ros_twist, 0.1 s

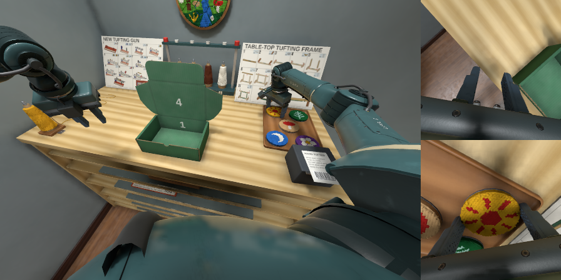R 543 -586 19, 2 -25 -97, 100 7 0, 86. L 558 160 169, 34 0 -94, 1 -100 0, 35. Base. Camera 104 -32 431, 65 -28 -71, -39 -92 0

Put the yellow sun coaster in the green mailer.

right_twist: {linear: {x: -0.005, y: 0.002, z: 0.111}, angular: {x: 0.00, y: 0.00, z: 0.00}}
right_gripper: {position: 0.079}
left_twist: {linear: {x: 0.000, y: 0.000, z: 0.000}, angular: {x: 0.00, y: 0.00, z: 0.00}}
left_gripper: {position: 0.035}
cmd_vel: {linear: {x: 0.000, y: 0.000}, angular: {z: 0.00}}
